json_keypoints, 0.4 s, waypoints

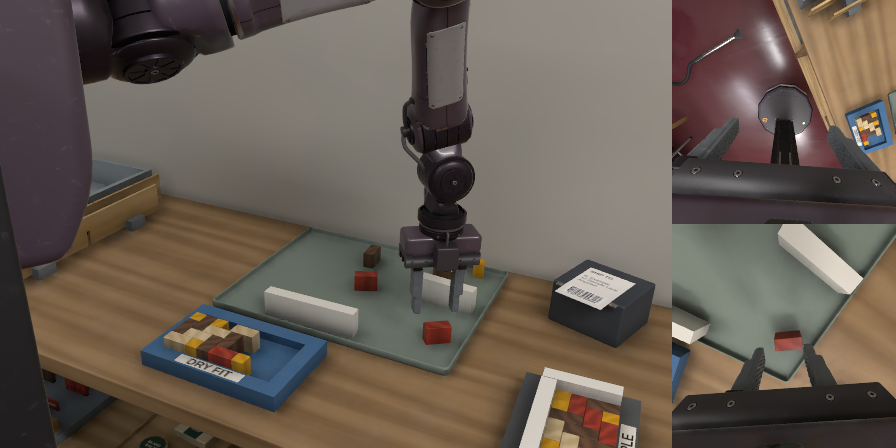R 91 -638 932, 0 1 -100, -40 -92 -1, 47. L 373 40 1257, 0 0 -100, 0 -100 0, 110. Base. Camera -606 -36 1470, 78 -48 -41, -52 -86 1
{"right": {"points": [91.3, -639.4, 1051.7, 104.6, -607.6, 932.0, 77.5, -669.3, 931.5]}, "left": {"points": [373.6, 40.1, 1376.8, 373.4, -24.5, 1256.5, 373.4, 105.5, 1257.0]}, "base": [0.0, 0.0, 0.000]}

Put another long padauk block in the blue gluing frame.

{"right": {"points": [90.5, -645.6, 1048.8, 103.6, -614.5, 928.8, 76.8, -676.3, 928.8]}, "left": {"points": [373.3, 41.4, 1376.7, 373.2, -23.4, 1256.6, 373.1, 106.6, 1256.8]}}
